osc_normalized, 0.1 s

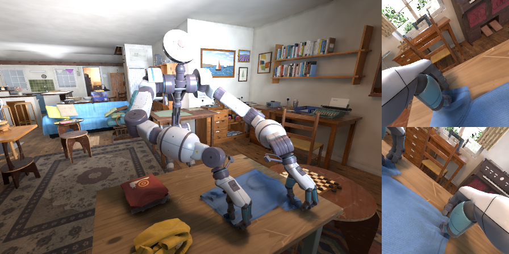R 929 -9 787, 0 -1 -100, 96 27 0, 21, tips 21 39 153, 30 79 155, 6 80 154. L 938 288 787, 0 0 -100, -97 -26 0, 22, tips 21 -38 153, 30 -80 154, 6 -80 154. Base. Camera 1388 -336 1308, -92 30 -27, 31 95 -2

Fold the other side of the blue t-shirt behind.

[-0.006, -0.003, -0.001, 0.000, 0.000, 0.000, 0.57, 0.000, 0.000, 0.000, 0.000, 0.000, 0.000, 0.000, 0.000, 0.000, 0.000, 0.000, 0.000, 0.000, 0.000, 0.000, 0.64, 0.000, 0.000, 0.000, 0.000, 0.000, 0.000, 0.000, 0.000, 0.000, 0.000, 0.000, 0.000]
